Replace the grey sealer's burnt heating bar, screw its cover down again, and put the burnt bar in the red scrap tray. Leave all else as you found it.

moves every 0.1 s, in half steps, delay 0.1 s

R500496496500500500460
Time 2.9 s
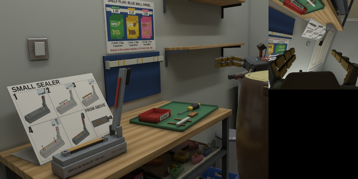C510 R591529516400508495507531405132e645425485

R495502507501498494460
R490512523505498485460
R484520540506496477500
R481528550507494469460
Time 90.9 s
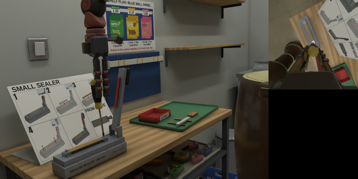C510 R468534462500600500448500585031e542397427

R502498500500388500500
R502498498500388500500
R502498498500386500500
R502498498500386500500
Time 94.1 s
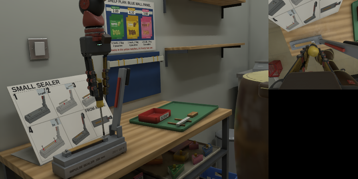C510 R468533462501600500586499551031e541396427

R502496498502614502500
R502496498502614500500
R502494498502612500500
R502496500502612500500
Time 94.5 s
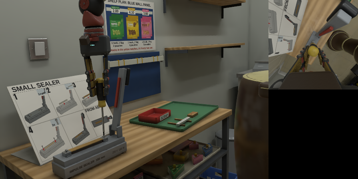C510 R467533461501600500595499470031e541396427

R502496500502606500500
R502500500500566500500
R502502500500516502500
R504502500500458502500
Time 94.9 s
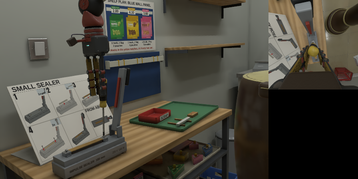C510 R467533462500600500562500422031e541397427

R504500498500412500500
R504500498500390500500
R506498497498388500500
R506498499498388500500
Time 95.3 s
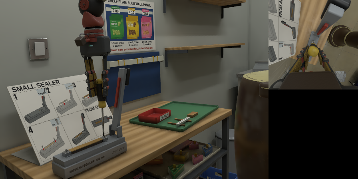C510 R467534461500600500596500473031e541397427

R506498499498386500500
R506498499498386500500
R506498499498388500500
R506498499500388500500
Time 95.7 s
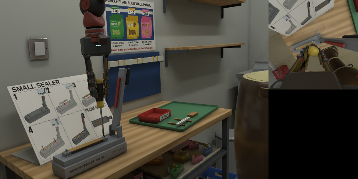C510 R468534462500600500585500553031e541397427

R504498500500388500500
R504498500500386500500
R504498500498386498500
R502498502498388498500
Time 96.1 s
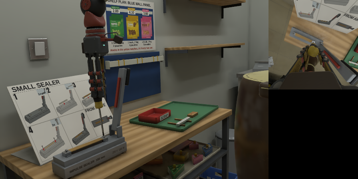C510 R468534462500600500517500598031e542396427

R502498502498388500500
R504498500500388500500
R504498498500386500500
R502498500500386500500
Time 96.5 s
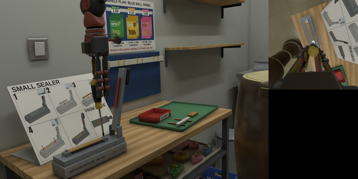C510 R468534462500600500439500579031e541397427

R502498500498388500500
R502498500498388500500
R502498498500386500500
R502498498500386500500
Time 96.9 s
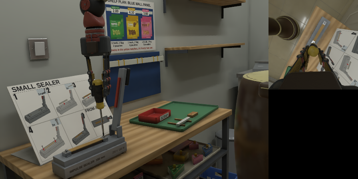C510 R468534463500600500400500508031e541397428

R502498498500388500500
R502498498498388500500
R502498498498394500500
R504498498500434500500
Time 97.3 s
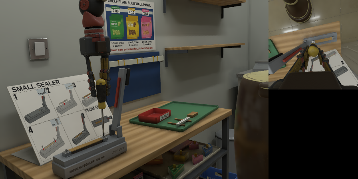C510 R467534462500600500426500432031e541397427

R504498498500476500500
hold
R504498500500500500500
hold
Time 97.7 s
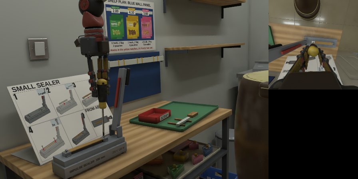C510 R467534462500600500441500419031e541397427

R504494500
R504492500500508500500
R504492500502546500500
R504492500502588498500
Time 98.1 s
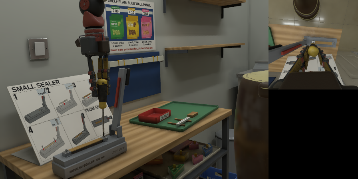C510 R467533462500600500437500422031e541397427

R504494500502610498500
R504496500502614500500
R504496500502612500500
R506494497502612500500
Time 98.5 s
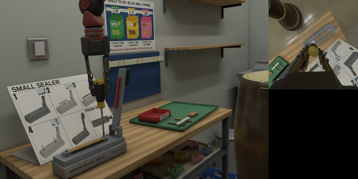C510 R468533463500600500400500491031e541397427

R506494497502612500500
R504496498502612500500
R504496498502612500500
R504496498500614500500
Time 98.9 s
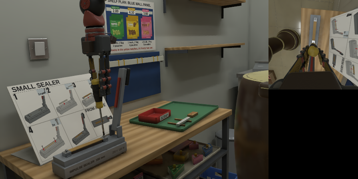C510 R468533462500600500426500567031e542396427

R504496498500614500500
R504496498502612500500
R504496498502612500500
R502494496502612500500
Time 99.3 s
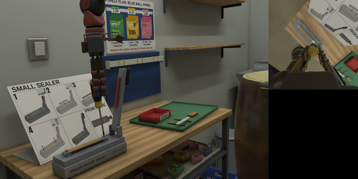C510 R468533462500600500500500600031e542396427

R502494498500614500500
R502496498500614500500
R502496498500612500500
R502496498502612500500
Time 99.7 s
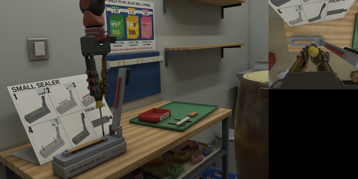C510 R468533462500600500574500567031e542396427

R502496498502612500500
R502496498502612500500
R502496500502614500500
R502496500502614500500
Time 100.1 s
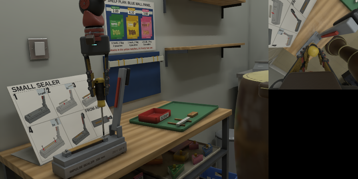C510 R468533461500600500600500491031e541396427

R502496500502612500500
R500496500502604500500
R502498500500566500500
R504502498500518500500
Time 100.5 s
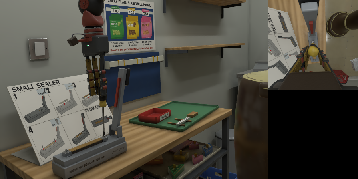C510 R467533462501600500565500424031e541397427

R504502498500458502500
R506500497500412500500
R506500497498390500500
R504498500498388500500
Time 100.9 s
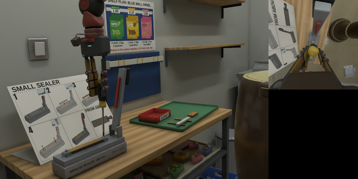C510 R467534461500600500589500454031e541397427

R506498499498388500500
R506498499498386500500
R506498497500386500500
R506498497500388500500
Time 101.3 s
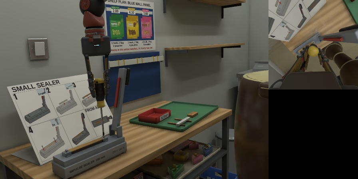C510 R468534462500600500594500535031e541397427

R504498500498388500500
R504498502498386500500
R504498502498386500500
R504498500500388500500
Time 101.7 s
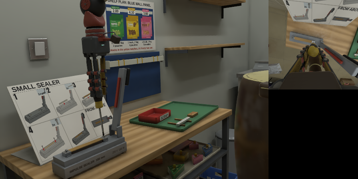C510 R468534462500600500537500593031e542396427

R504498500500388500500
R502498500500388500500
R502498500498386500500
R502498500498386500500
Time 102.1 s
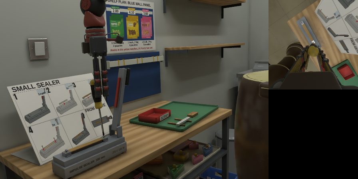C510 R468534462500600500457500590031e542396427

R502498500500388500500
R502498500500388500500
R502498500498388500500
R502498500498386500500
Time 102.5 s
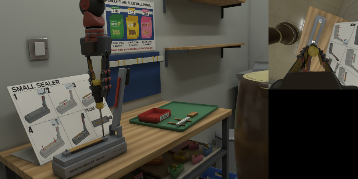C510 R468534462500600500404500529031e541397427

R502498498498386502500
R502498498500388502500
R502498498500388502500
R502498498500394500500
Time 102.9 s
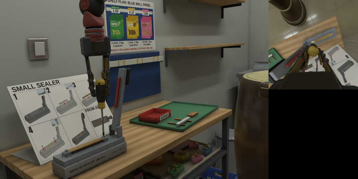C510 R467534462500600500414500449031e541397427

R502498498500434500500
R504498498500476500500
R504498500
hold
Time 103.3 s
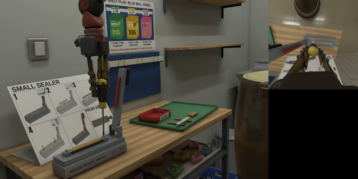C510 R467534462500600500442500419031e541397427

hold
R504492498
R504486498
R500486496
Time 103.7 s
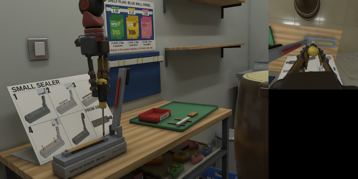C510 R467533462500600500441500419031e541397427

R495490492
R493494487
R491494487500508500500
R495494490500546500500
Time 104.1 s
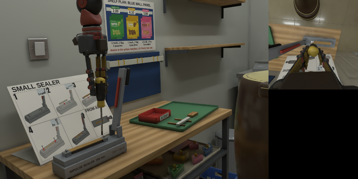C510 R466532460500600500441501419031e541396426

R500496498500588500500
R504496500502608500500
R506496499502612500500
R506494499502612500500
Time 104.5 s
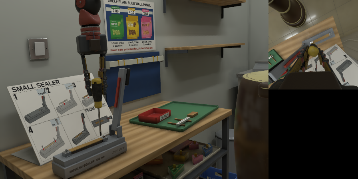C510 R465532460501600500405501470031e540397426

R504494500502612500500
R504496498502612500500
R504498498502612500500
R506496497502612500500
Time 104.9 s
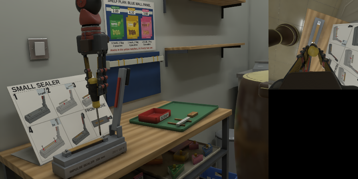C510 R465532460500600500414500550031e541396426

R506496497500612500500
R504496498500614500500
R504496498500614500500
R502494498502612500500
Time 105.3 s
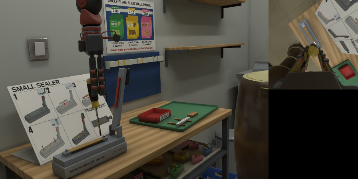C510 R466532460500600500479500598031e541396426

R504496496502612498500
R504496496502612500500
R502496498502612500500
R502494498500612500500
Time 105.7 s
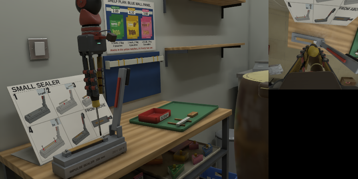C510 R466532459500600501558499582031e541396425

R506494495500606502500
R525492490503574514500
R550490479511540527500
R577492470513522535500
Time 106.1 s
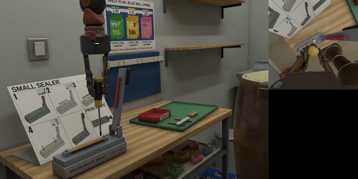C510 R468532458494600502595505531031e543394424

R593502463511518535500
R599518464509518533500
R596528471509516529500
R585530482508514525500
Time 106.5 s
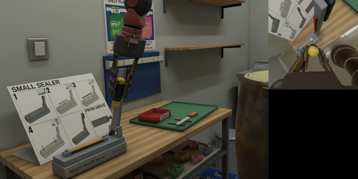C510 R487534451469594513594528518031e563384416

R574526495508512521500
R569524503508512519500
R580528516512514523500
R593536531517516527500
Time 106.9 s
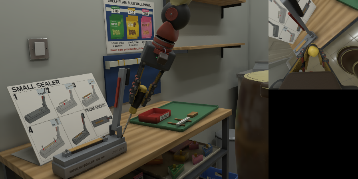C510 R502541450456587522590543512031e571385414

R597542545521518528500
R590544556523520526500
R581544566524522520500
R572540577524524516500
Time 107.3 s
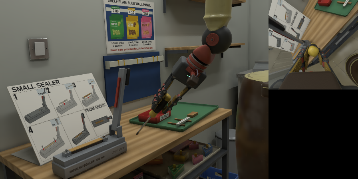C510 R522550459443572540581559508031e572394421

R561530589519524508500
R554518595514524499500
R548508602510524495500
R548504602508522495500
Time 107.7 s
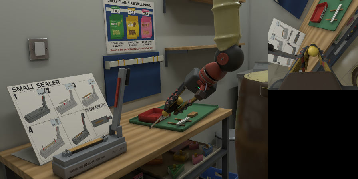C510 R534556478448564557579562502031e572407434

R548504604506522497500
R547502606504522498500
R537490607495522492500
R527472608483520488500
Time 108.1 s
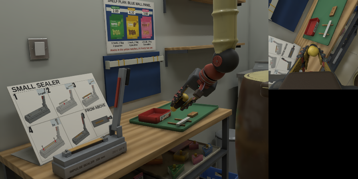C510 R543557500458563565579561492031e578410443

R519462609472518485500
R516460607468518485500
R515460609467518487500
R514462605467518489500
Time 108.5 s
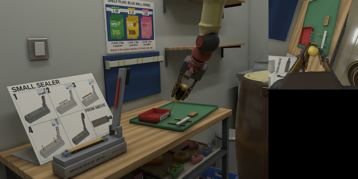C510 R547551523474579555582548470031e582401447

R512470577477512492500
R508482541490506497500
R508492517496504498500
R505490514496502498500
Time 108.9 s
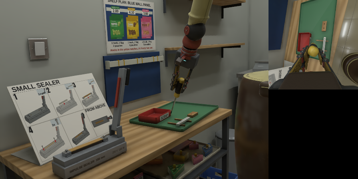C510 R548547537482588544581539457031e583398453

R506492516496502498500
R506494518496504498500
R504494518496504500500
R504490520496504500500
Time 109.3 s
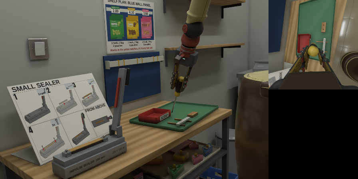C510 R549546541484590541581536454031e583398455

R504490516496502498500
R505494512496502498500
R505498512496502498500
R503496514496502500500
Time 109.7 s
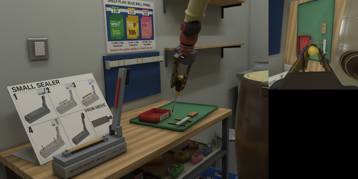C510 R549545544485591538580534451031e583399457

R504494516496504498500
R510492543487508495500
R514492581475514492500
R514500603467516491500
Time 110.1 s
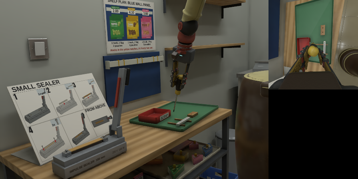C510 R550544551489594532579528445031e583400461

R512514603467518491500
R506522586469518493500
R498520564469518493500
R495514535479514494500
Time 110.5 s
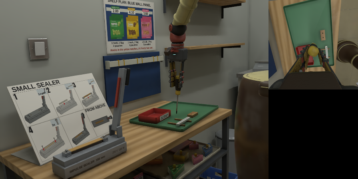C510 R552549572498600507571506430031e580417481

R499510510
R502504496
Re491492527
R500498498
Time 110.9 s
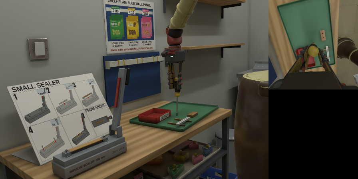C510 R552551575500600501568501427031e578426488

Re489494531
Re489490529
R500498500500500500500
R502498498502500500508
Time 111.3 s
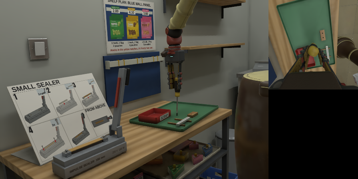C510 R551551575500600500568499427031e578427489

hold
R504500498
R506500503
R513502511500500500500
